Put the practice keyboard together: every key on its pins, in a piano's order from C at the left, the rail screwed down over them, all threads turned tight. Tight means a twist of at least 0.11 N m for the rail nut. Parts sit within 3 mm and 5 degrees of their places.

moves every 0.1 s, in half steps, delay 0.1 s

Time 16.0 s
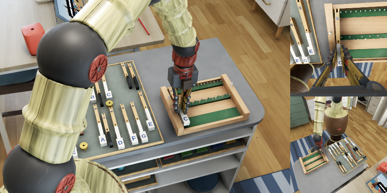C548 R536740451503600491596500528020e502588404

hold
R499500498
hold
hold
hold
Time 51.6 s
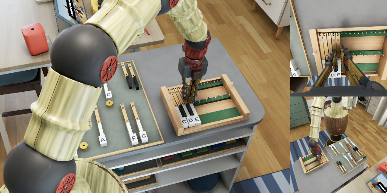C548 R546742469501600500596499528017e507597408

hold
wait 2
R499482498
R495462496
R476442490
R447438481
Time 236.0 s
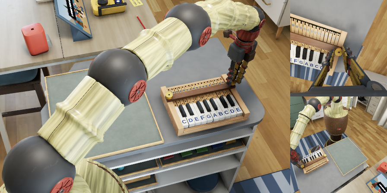C548 R589734482500600500592500539026e526622410

R500504497500620500500
R500504497499612498500
R500504497499572498500
R496498498500526500500
R495496496500504500500
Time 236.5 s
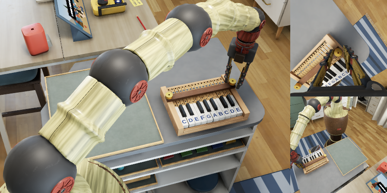C548 R590736482500600500589500455036e527622410

hold
hold
hold
R499500498502450499500
R499498498502400499500
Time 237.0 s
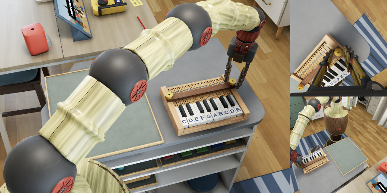C548 R589735482500600500594500467036e526622410

R498498497502382499500
R496500498502380499500
R498500497502380499500
R499500498500380500500
R498500497500380500500
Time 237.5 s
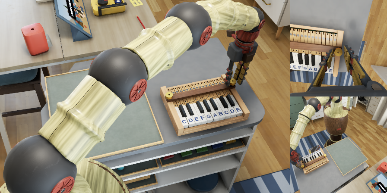C548 R589735482500600500579500562036e526622410

R498500497502380499500
R498498497503380500500
R498498497500380500500
R498502497500380500500
R497500500502380499500
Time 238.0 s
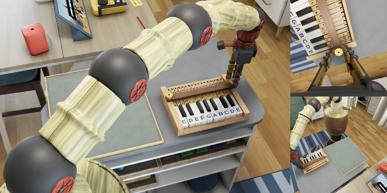C548 R589735482500600500478500598036e526622410

R499500498502380499500
R498498497502380499500
R498500497502380499500
R499500498502380499500
R499500498500380500500
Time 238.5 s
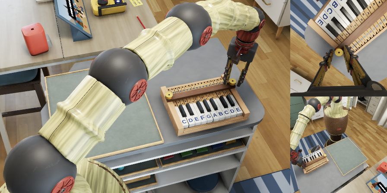C548 R589735482500600500401500512036e526622410

R498500497500380500500
R496500498502380499500
R496500498502380499500
R496498498502380499500
R498498497503380500500
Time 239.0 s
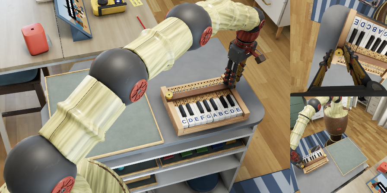C548 R589735482500600500437500422036e526622410

R499500498502380499500
R499500498502380499486
R496500498500380500500
R498500497500388500500
R498500497502430499500
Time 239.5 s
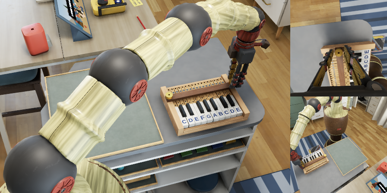C548 R589735482500600500551500414036e526623410

R498498497502482499500
R498498497500546500500
R498500497498596501500
R498500497500616500500
R498498497500620500494
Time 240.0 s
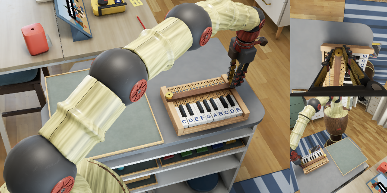C548 R589735482500600500517500401027e526622410

R499498498498620501500
R497498500498620501500
R497498500498620501500
R497498500500620500500
R499498498500620500500
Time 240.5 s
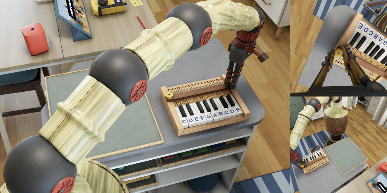C548 R589735482500600500419500442027e526622410

R500498500498620501500
R500498500498620501500
R500498500500620500500
R500498500500620500500
R500498500500620500500
